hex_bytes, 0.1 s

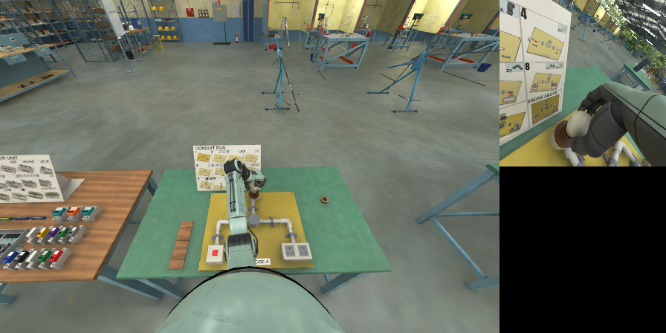R 25 771 610, 0 100 0, 89 0 46, 49, tips 19 21 149, 31 90 150, 8 89 150, -13 52 68. Base. Head 0 45. Camera 891, 0 71 71, 100 0 0

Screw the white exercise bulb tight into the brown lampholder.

8017FB801802802847B37800800800800800800800800800800800800800800800800800
